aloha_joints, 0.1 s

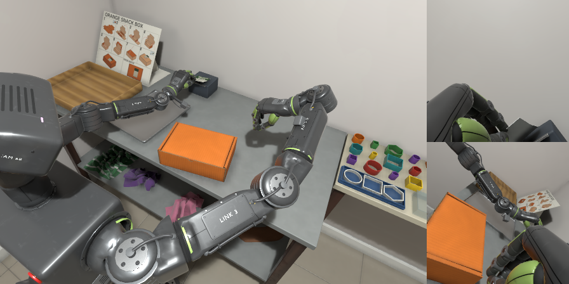R joints 96 35 -68 38 -55 101 106, 577 -256 1039, 1 25 -97, 2 97 25, 0, tips 15 41 123, 21 51 125, 4 49 125, -13 51 122, -27 53 109. L joints 73 19 -78 47 -47 -30 121, 825 167 953, 88 -2 -47, -47 1 -88, 0, tips 15 -43 124, 21 -54 125, 4 -52 125, -12 -47 121, -28 -50 110. Torso joints 319. Base. Camera -41 -400 1564, 64 32 -70, 49 -87 6
[1.277, 0.329, -1.368, 0.815, -0.822, -0.528, 2.107, 0.00, 0.015, -0.043, 0.124, 0.021, -0.054, 0.125, 0.004, -0.052, 0.125, -0.012, -0.047, 0.121, -0.028, -0.050, 0.110, 1.677, 0.617, -1.190, 0.656, -0.955, 1.755, 1.848, 0.00, 0.015, 0.041, 0.123, 0.021, 0.051, 0.125, 0.004, 0.049, 0.125, -0.013, 0.051, 0.122, -0.027, 0.053, 0.109, 0.319, 0.000, 0.000, 0.000]

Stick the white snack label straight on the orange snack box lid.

[1.320, 0.386, -1.387, 0.936, -0.666, -0.562, 1.972, 0.00, 0.016, -0.056, 0.119, 0.020, -0.048, 0.123, 0.004, -0.048, 0.123, -0.012, -0.047, 0.120, -0.028, -0.050, 0.110, 1.675, 0.617, -1.190, 0.657, -0.956, 1.754, 1.847, 0.00, 0.015, 0.043, 0.123, 0.021, 0.049, 0.125, 0.004, 0.049, 0.125, -0.013, 0.051, 0.122, -0.027, 0.053, 0.109, 0.320, 0.000, 0.000, -0.001]
